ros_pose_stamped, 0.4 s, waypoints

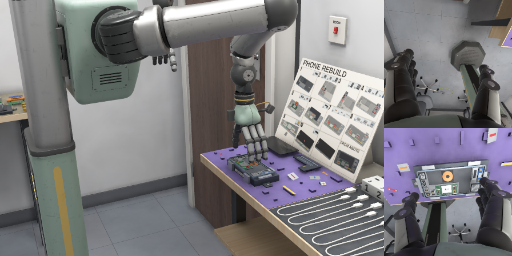R 437 -154 73, 0 -7 -100, 0 -100 7, 123, tips 0 -71 145, 23 69 147, 0 70 147, -23 69 147. L 379 349 255, 0 0 -100, 0 -100 0, 126, tips 0 76 145, 23 -74 147, 0 -74 147, -23 -74 147. Base. Camera -225 -1324 632, 36 87 -34, 92 -40 -4
right_pose: {position: {x: 0.4369, y: -0.1538, z: 0.0732}, orientation: {x: 0.999, y: -0.002, z: 0.000, w: 0.033}}
right_gripper: {position: 0.1226}
right_thumb: {thumb_x: 0.0000, thumb_y: -0.0708, thumb_z: 0.1452}
right_index: {index_x: 0.0230, index_y: 0.0687, index_z: 0.1470}
right_middle: {middle_x: 0.0000, middle_y: 0.0695, middle_z: 0.1470}
right_ring: {ring_x: -0.0230, ring_y: 0.0687, ring_z: 0.1472}
left_pose: {position: {x: 0.3791, y: 0.3493, z: 0.2545}, orientation: {x: 1.000, y: 0.000, z: -0.001, w: 0.000}}
left_gripper: {position: 0.1261}
left_thumb: {thumb_x: 0.0000, thumb_y: 0.0757, thumb_z: 0.1449}
left_index: {index_x: 0.0230, index_y: -0.0740, index_z: 0.1466}
left_middle: {middle_x: 0.0000, middle_y: -0.0740, middle_z: 0.1466}
left_ring: {ring_x: -0.0230, ring_y: -0.0740, ring_z: 0.1466}
base: {forward: 0.0000, left: 0.0000, turn_left: 0.000}

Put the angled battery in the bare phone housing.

right_pose: {position: {x: 0.5175, y: -0.1754, z: 0.0705}, orientation: {x: 0.999, y: -0.002, z: -0.002, w: 0.040}}
right_gripper: {position: 0.1039}
right_thumb: {thumb_x: 0.0000, thumb_y: -0.0548, thumb_z: 0.1483}
right_index: {index_x: 0.0230, index_y: 0.0600, index_z: 0.1480}
right_middle: {middle_x: 0.0000, middle_y: 0.0608, middle_z: 0.1480}
right_ring: {ring_x: -0.0230, ring_y: 0.0607, ring_z: 0.1482}
left_pose: {position: {x: 0.3797, y: 0.3488, z: 0.2545}, orientation: {x: 1.000, y: 0.000, z: -0.001, w: 0.000}}
base: {forward: 0.0000, left: -0.0003, turn_left: 0.000}
